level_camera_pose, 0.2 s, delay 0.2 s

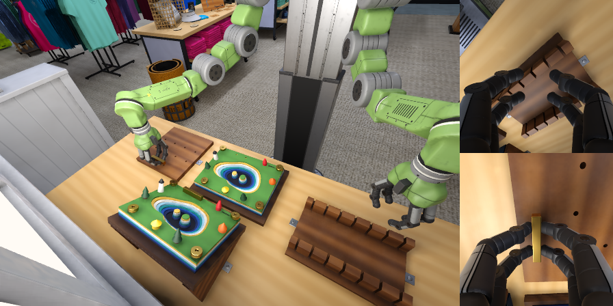R -348 576 562, 0 100 0, 54 0 84, 6, tips 19 -10 146, 18 11 146, -18 11 145, -18 -11 145. L 346 491 250, 0 100 0, 26 0 -97, 34, tips 18 25 147, 18 -25 147, -18 -24 146, -18 24 146. Base. Camera 622, -7 71 70, 100 10 0
R413644391500600500554500584006t500500500i500500500m500500500r500500500 L587623313500600500526500403034t500500500i500500500m500500500r500500500 B500500500

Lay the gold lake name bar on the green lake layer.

R414632391500600500554500584000t500519490i500472484m500474486r500525486 L587623313500600500526501403033
